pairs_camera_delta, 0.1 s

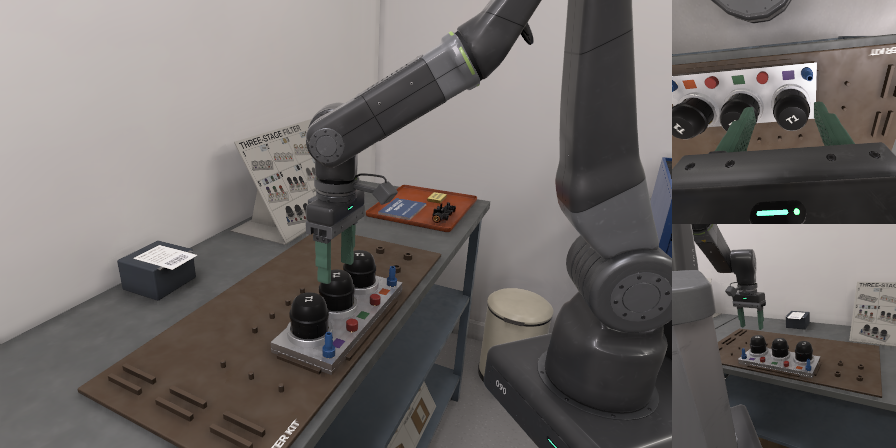R 0 69 789, -1 93 38, -49 33 -81, 68. Base. Camera 543, 0 -92 -38

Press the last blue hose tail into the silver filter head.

position x=+2 y=-5 z=+8 rotation rx=+0.1 ry=+0.2 rz=-0.5 grip=+32 | base forward=+0 left=+0 turn_left=+0.0
